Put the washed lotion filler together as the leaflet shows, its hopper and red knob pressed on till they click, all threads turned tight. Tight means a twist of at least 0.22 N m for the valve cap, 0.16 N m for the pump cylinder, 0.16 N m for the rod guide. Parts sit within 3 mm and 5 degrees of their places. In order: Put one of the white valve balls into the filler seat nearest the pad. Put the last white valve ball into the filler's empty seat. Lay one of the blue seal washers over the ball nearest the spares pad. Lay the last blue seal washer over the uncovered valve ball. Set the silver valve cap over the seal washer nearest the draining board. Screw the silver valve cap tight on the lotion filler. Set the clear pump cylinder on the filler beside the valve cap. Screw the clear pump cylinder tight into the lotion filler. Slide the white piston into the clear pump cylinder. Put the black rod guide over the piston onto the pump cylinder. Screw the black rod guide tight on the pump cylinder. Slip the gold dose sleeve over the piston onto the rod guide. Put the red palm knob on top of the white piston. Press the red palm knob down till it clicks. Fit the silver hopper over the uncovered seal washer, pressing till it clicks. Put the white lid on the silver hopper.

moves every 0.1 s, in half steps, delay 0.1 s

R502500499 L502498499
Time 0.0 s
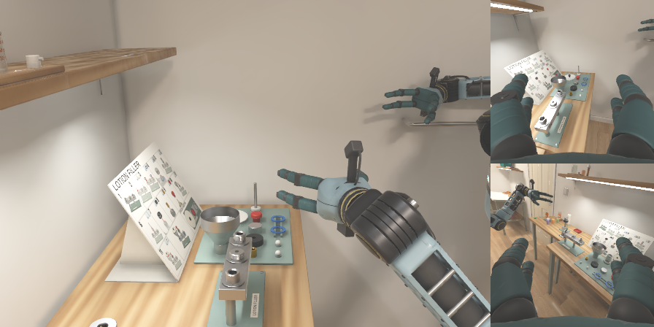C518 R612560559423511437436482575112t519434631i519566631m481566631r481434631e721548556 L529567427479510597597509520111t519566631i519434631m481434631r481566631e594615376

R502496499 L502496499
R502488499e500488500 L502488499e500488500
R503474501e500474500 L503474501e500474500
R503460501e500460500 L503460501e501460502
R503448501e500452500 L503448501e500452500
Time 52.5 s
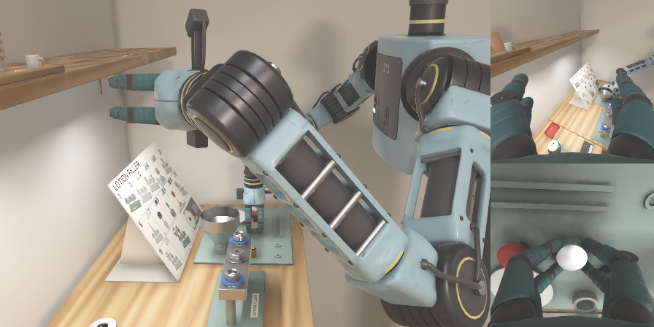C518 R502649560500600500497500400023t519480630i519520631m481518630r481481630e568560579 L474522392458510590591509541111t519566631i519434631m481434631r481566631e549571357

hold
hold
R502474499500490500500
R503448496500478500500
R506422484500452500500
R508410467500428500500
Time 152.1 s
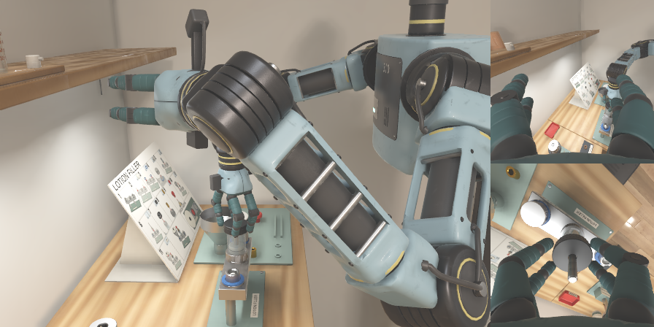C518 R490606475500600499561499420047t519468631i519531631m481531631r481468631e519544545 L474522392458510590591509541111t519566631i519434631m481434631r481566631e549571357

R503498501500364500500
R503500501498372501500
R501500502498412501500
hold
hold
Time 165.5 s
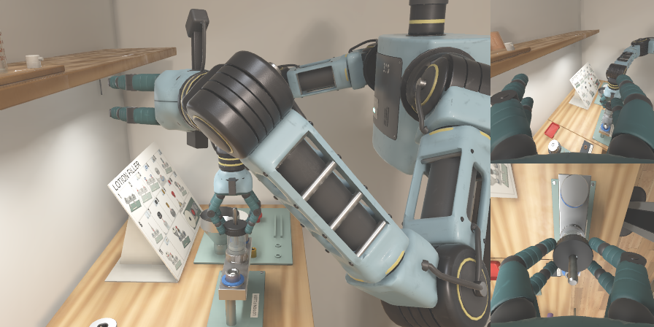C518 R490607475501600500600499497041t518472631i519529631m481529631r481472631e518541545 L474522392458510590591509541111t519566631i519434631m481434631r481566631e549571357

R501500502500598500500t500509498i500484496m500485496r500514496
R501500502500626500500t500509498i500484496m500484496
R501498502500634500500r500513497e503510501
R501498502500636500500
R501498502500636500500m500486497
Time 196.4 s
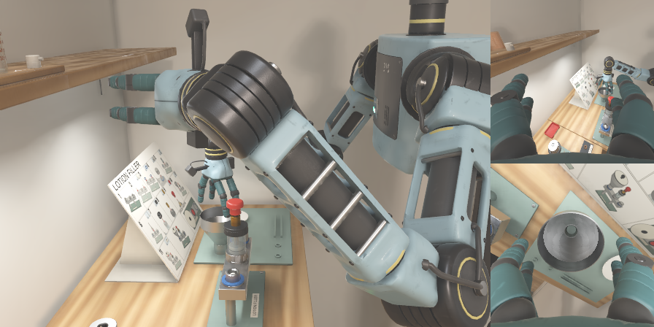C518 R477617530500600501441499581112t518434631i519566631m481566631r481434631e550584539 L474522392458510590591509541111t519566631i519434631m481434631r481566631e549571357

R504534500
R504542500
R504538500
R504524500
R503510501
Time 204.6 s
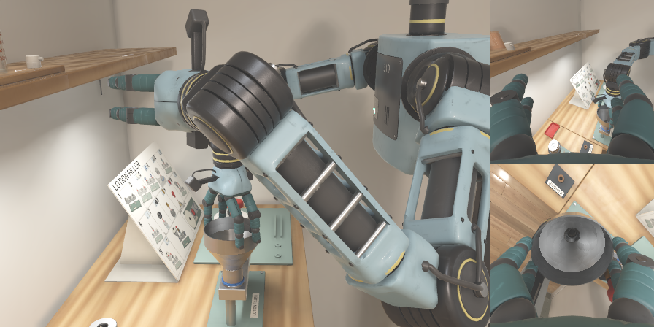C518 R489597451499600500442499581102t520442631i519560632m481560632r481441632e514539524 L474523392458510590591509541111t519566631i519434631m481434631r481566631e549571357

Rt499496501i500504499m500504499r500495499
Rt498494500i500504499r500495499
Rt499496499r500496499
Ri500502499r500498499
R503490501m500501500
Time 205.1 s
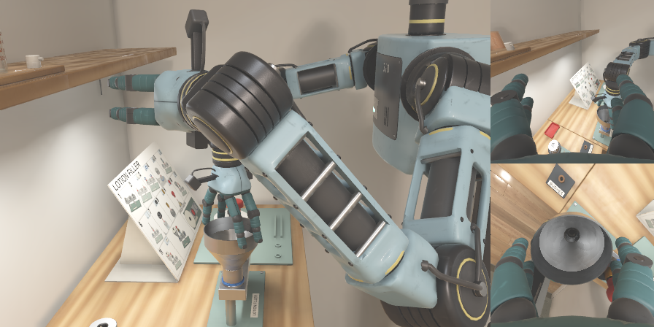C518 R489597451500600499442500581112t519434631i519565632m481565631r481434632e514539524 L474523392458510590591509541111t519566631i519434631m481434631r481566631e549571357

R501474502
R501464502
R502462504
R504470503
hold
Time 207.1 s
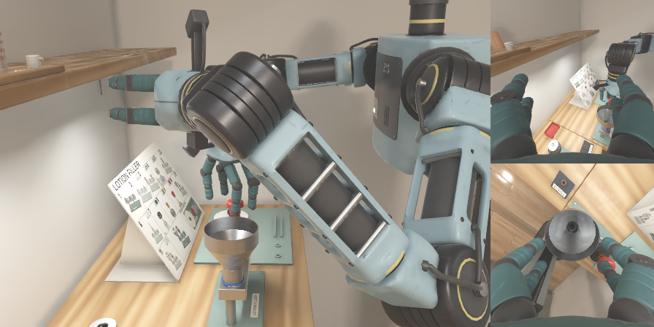C518 R489581451500600499442500581072t519457631i519545631m481545632r481455632e513532524 L474523392458510590591509541111t519566631i519434631m481434631r481566631e549571357

Rt500512500i500489500m500489500r500511500
Rt500510500i500489500m500489500r500511500
R502498499497500499500t500505500i500495500m500490500r500505500
R502500490491500500500t500503500i500495500m500495500r500505500
R498500477479500499500t500504499i500495499m500496499r500505499e504526503
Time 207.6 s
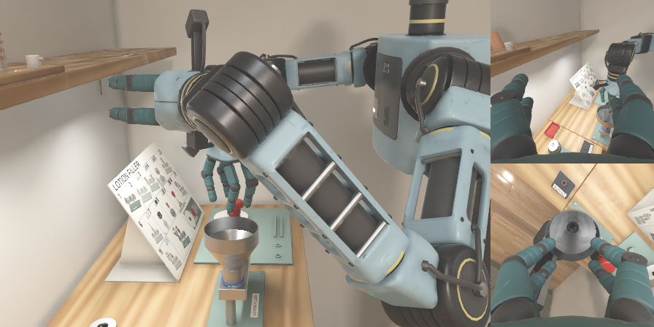C518 R489581451500600498442501581045t519471631i519532631m481531632r481468632e513532524 L474523392458510590591509541111t519566631i519434631m481434631r481566631e549571357

R494500465467500500500t500510497i500485496m500487496r500515496e507546510
R485498456454502502500t500499500i500498500m500499500r500502500e513570514
R472494456446508504500e522586518
R455490466439516507500t500495501m500505501e532600520
R433490486434524510500e545612525
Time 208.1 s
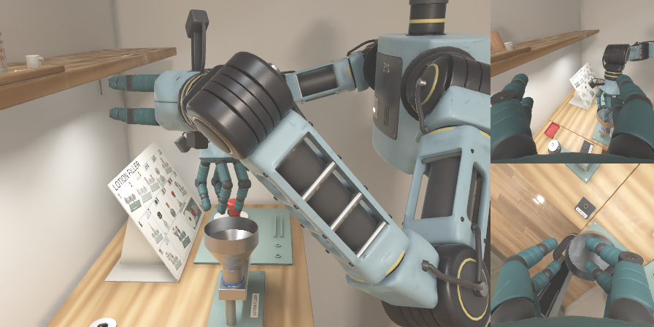C518 R484580441499595468443526578037t519473631i519526631m481527631r481474631e515543527 L474523392458510590591509541111t519566631i519434631m481434631r481566631e549571357

R410498517434536514500r500498500e562620528
R390514562440548518500i500501500e579622531
R379536612449560523500e598620533
R377568668463570525500e614614534
R392598723479578526500e627602534
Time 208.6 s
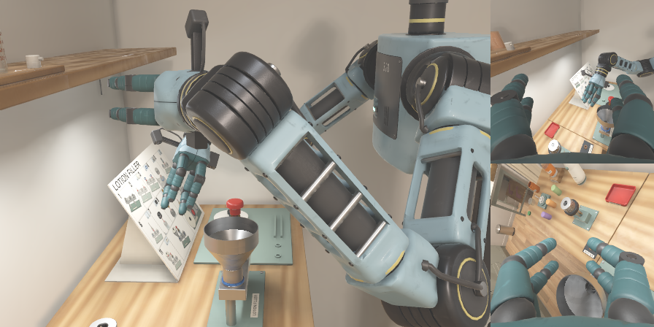C518 R461582451471569434464556575040t519472631i519528631m481528631r481472631e529569533 L474523392458510590591509541111t519566631i519434631m481434631r481566631e549571357

R424626770498582523500e639588535
R466640803517582521500e647570533
R513644820533576517500e648552531
R556634822544570512500e645534528
R590614810553560508500e634518524
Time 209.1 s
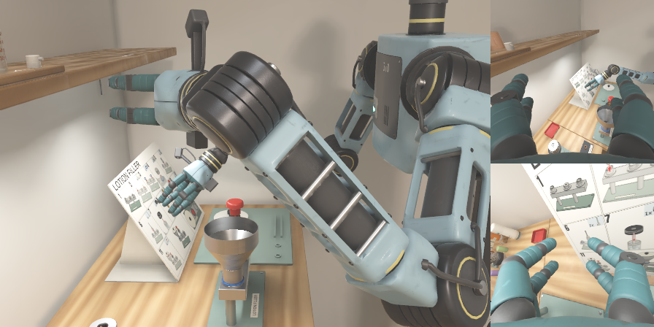C518 R449611515429563468504548587040t519472631i519528631m481528631r481472631e560588541 L474523392458510590591509541111t519566631i519434631m481434631r481566631e549571357

R612588781556550502500e620506520
R618560745557540499500e605496516
R614538703551532495500e586492512
R595518656542524495500
R572508607531516496500
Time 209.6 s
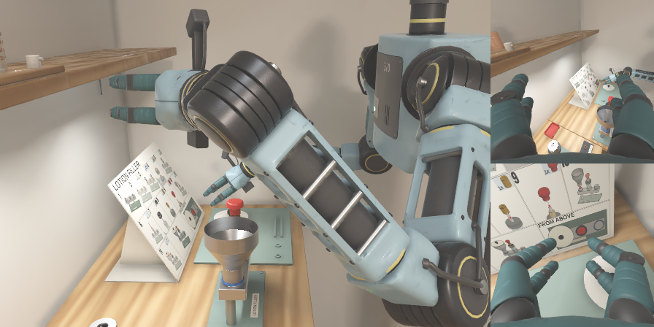C518 R471627570425564515532515594040t519472631i519528631m481528631r481472631e588589547 L474522392458510590591509541111t519566631i519434631m481434631r481566631e549571357

R544502563521508497500
R520500528
hold
hold
R502500499500502500500
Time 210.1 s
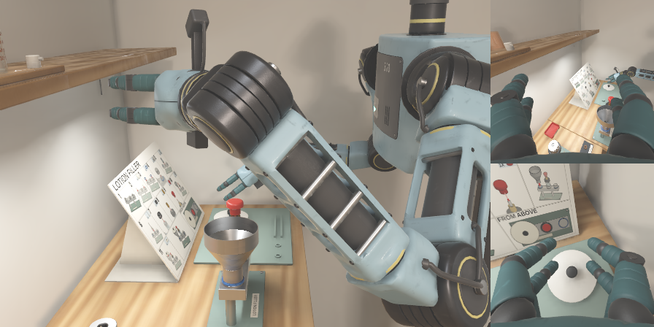C518 R481628585428563530538500592040t519472631i519528631m481528631r481472631e594588548 L474523392458510590591509541111t519566631i519434631m481434631r481566631e549571357

hold
R502506499
R502526499
R502546499
R502558499
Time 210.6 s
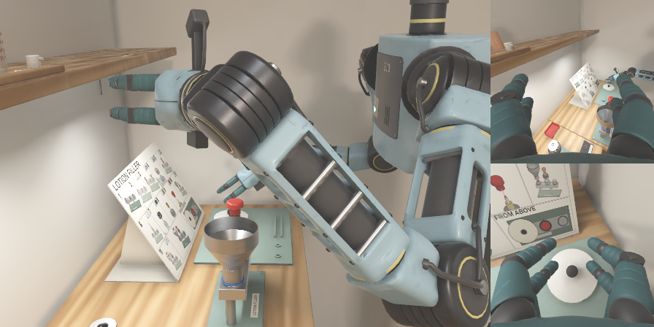C518 R481631585428563530539500592040t519472631i519528631m481528631r481472631e594588547 L474523392458510590591509541111t519566631i519434631m481434631r481566631e549571357

R502560499
R502554499
R502542499
R503524501
R503508501
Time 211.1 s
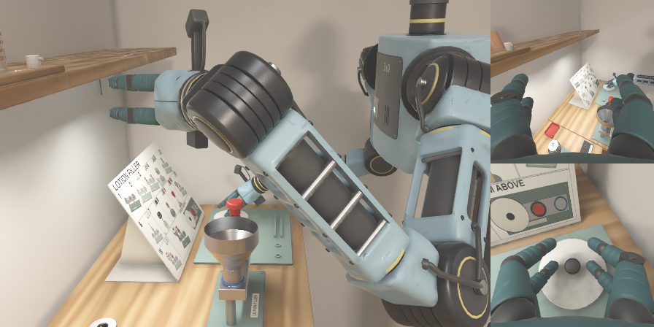C518 R481643584428563530539500592040t519472631i519528631m481528631r481472631e591590544 L474523392458510590591509541111t519566631i519434631m481434631r481566631e549571357

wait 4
R500498500
hold
hold
hold
Rt500507500i500495500m500496500r500504500
Rm500497501r500504501
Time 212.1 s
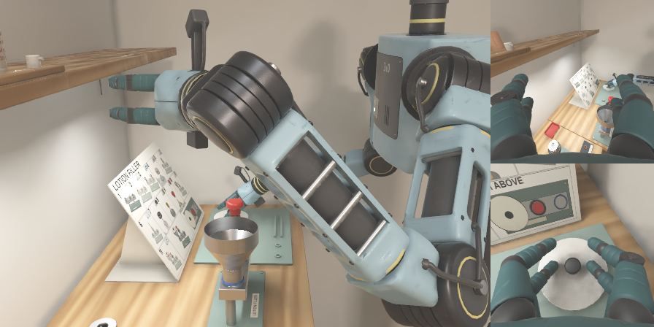C518 R481643584428563530539500592040t519472631i519528631m481528631r481472631e590590544 L474523392458510590591509541111t519566631i519434631m481434631r481566631e549571357

Rt500507500i500495500m500497501r500504501
Rt500505500i500495500m500496501r500504500
Ri500495500m500495500r500505500
Ri500496500m500495500r500505500
Rm500495500r500505500
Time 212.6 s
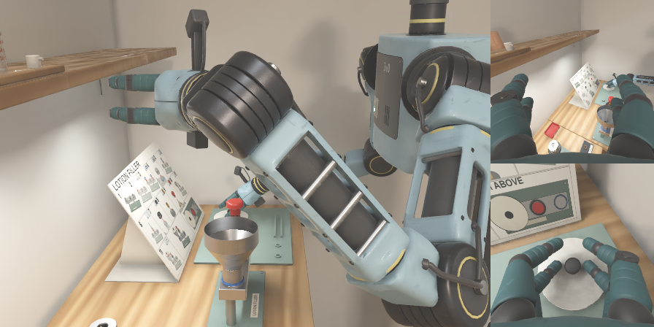C518 R481643584428563530539500592025t519481631i519521631m481524632r481477632e590590544 L474523392458510590591509541111t519566631i519434631m481434631r481566631e549571357

Rm500495499r500506499
Rm500494499r500506499
Rm500494499r500506499
Rr500506499
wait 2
R502474499500498500500
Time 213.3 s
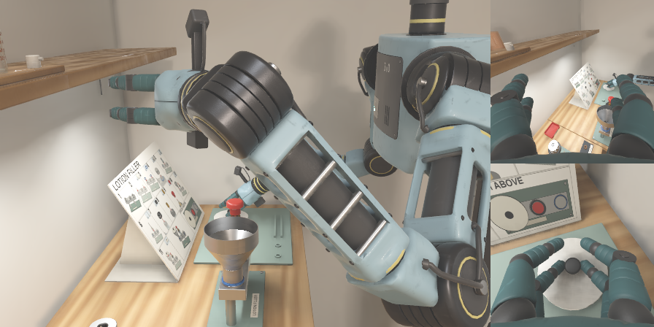C518 R481643584428563530539500592020t519482631i519518631m481519632r481483632e590590544 L474523392458510590591509541111t519566631i519434631m481434631r481566631e549571357

R502446499500494500500
R503412496500490500500e527478542
R503392488500484500500
R504382471500478500500
R504382454500474500500
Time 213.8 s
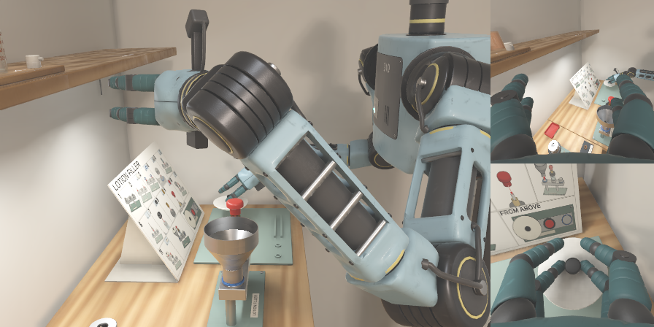C518 R481627583427563525532500595020t519482631i519518631m481519632r481483632e595587550 L474523392458510590591509541111t519566631i519434631m481434631r481566631e549571357

R505390433498474501500
R506400415498474501500e516476528
R507418399500476500500e511486517
R506432388501476502500e503494507
R507444381500476500500e496504497
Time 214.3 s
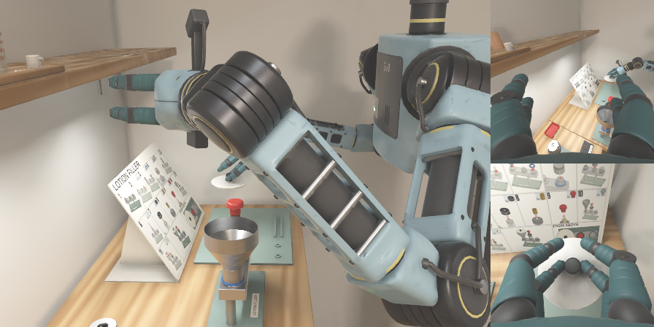C518 R482606568423563512515500599020t519482631i519518631m481519632r481483632e600581557 L474522392458510590591509541111t519566631i519434631m481434631r481566631e549571357

R508450378498478501500e489508492
R509454376498478501500e482512491
R506456375498478501500e471514490
R494456376498478501500e450518489
R481456378498478501500e429522486
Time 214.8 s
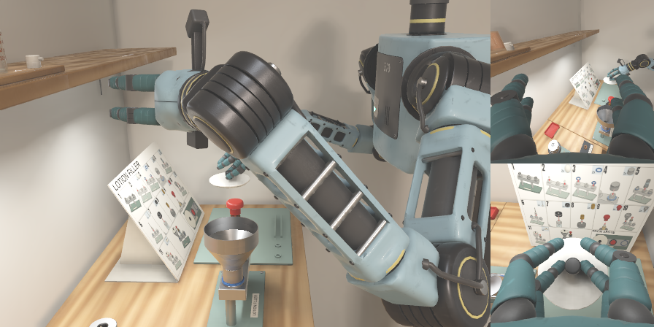C518 R483594537422563498497499600020t519482631i519518631m481519632r481483632e597583556 L474523392458510590591509541111t519566631i519434631m481434631r481566631e549571357

R477456378498478501500
R480456376500478500500
R488456375500478500500
R497456375498478501500
R506456375498478501500e427512451
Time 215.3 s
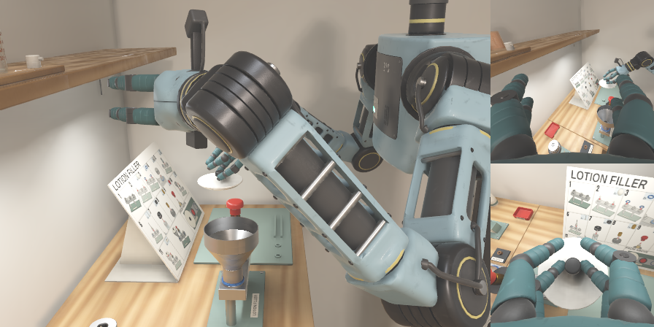C518 R478585511424563487483499598020t519482631i519518631m481519632r481483632e579588549 L474523392458511590591509541111t519566631i519434631m481434631r481566631e549571357

R516456377498478501500e431508449
R526456379498478501500e437504444
R531456381498478501500e442502439
R536454382498478501500e444498434
R537456384500478500500e445496431
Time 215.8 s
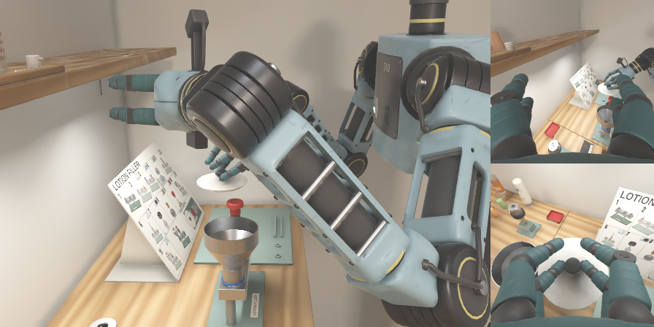C518 R482575480427563473465499594020t519482631i519518631m481519632r481483632e564590537 L474523392458510590591509541111t519566631i519434631m481434631r481566631e549571357

R529466381500476500500e449492431
R518486380497472499500e459490438
R509526400497470499500
R506562426497472499500
R505574460498478501500
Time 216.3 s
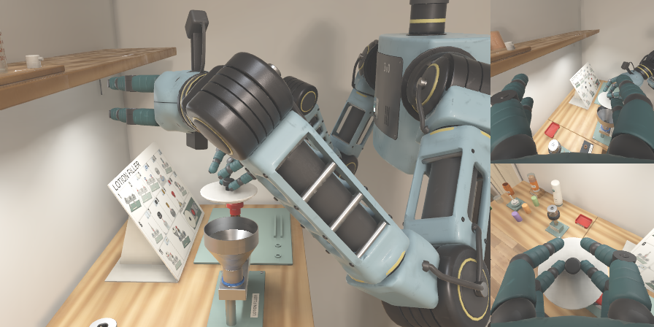C518 R487573454434563460448500585020t519482631i519518631m481519632r481483632e554589523 L474523391458510590591509541111t519566631i519434631m481434631r481566631e549571357

R506566484498484501500
R504542498498490501500
hold
hold
hold
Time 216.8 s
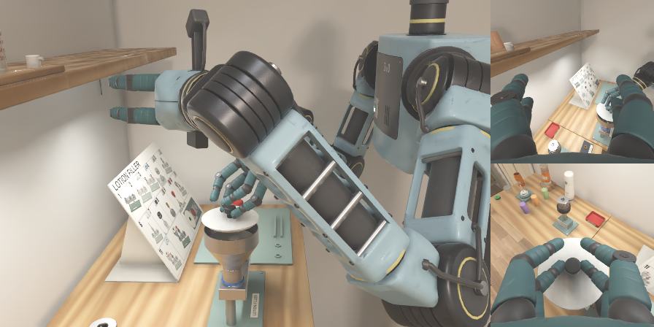C518 R487584450438563453440500580020t519482631i519518631m481519632r481483632e560591527 L474523392458510590591509541111t519566631i519434631m481434631r481566631e549571357

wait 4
R502498504
hold
hold
R504510503
R504522503
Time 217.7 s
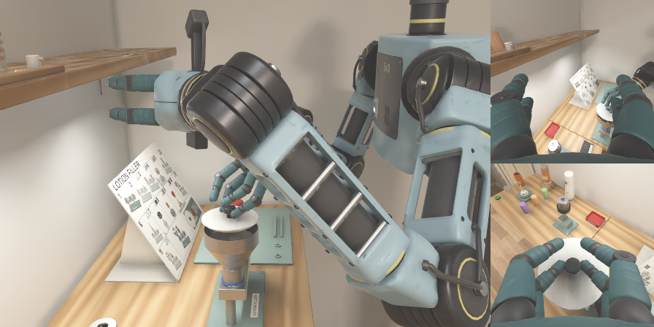C518 R487584450438563453440500580020t519482631i519518631m481519632r481483632e560591527 L474523392458510590591509541111t519566631i519434631m481434631r481566631e549571357

R504530503
R503526501
hold
R503506501
R504502503
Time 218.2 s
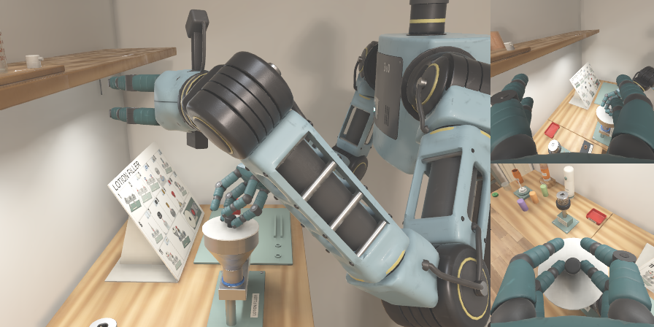C518 R487589450438563453440500580020t519482631i519518631m481519632r481483632e563592529 L474523392458510590591509541111t519566631i519434631m481434631r481566631e549571357

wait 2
Rm500496499r500504499
R501500502m500499500r500501500
Rt500499500i500501500m500501500r500499500
Rt500496500i500504500m500503500r500497500
Rt500494500i500506500m500505500r500495500
Rt500484500i500516500m500516499r500482499
Rt500478500i500522500m500523499r500476499
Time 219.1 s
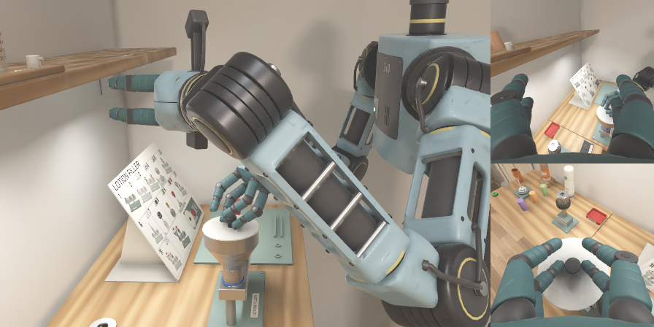C518 R487589450438563453440500580027t519478631i519521631m481522632r481480632e563592529 L474523392458510590591509541111t519566631i519434631m481434631r481566631e549571357

Rt500483500m500518499r500481499
hold
hold
hold
hold
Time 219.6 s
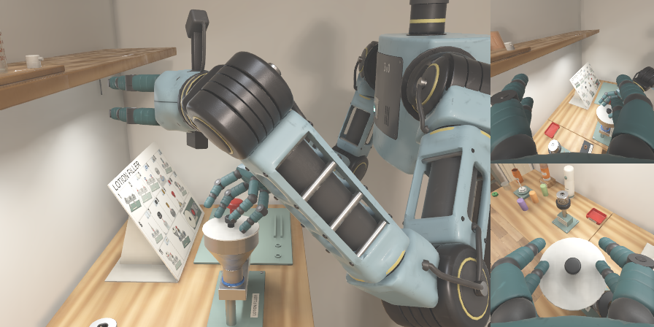C518 R487589450438563453440500580069t519457631i519543631m481543631r481457631e563592529 L474523392458510590591509541111t519566631i519434631m481434631r481566631e549571357

R504480503e486496498
R506462504e478494495
R517444512
R528436522
R540440532
